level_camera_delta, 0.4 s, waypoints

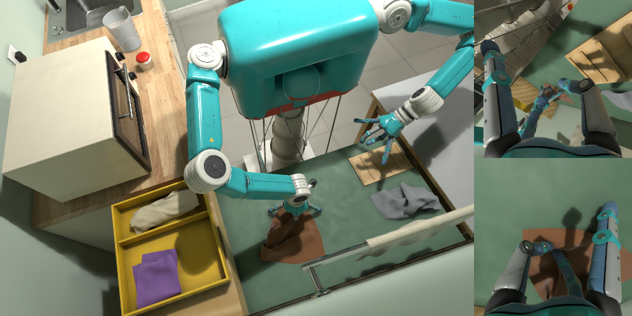R 71 1011 306, 1 100 -1, -2 -1 -100, 3, tips 0 -9 121, 87 0 117, 0 7 120, -88 0 115. L 334 909 512, -67 71 -20, 69 70 18, 28, tips 0 21 123, 91 0 113, 0 -21 123, -96 0 109. Base. Camera 1773, -12 88 46, 99 14 0

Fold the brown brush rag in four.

R486500556501473501505t500499501i505500496m500503502r497500498 L500500500499499500501i504500496m500500500r500500500 B500500500
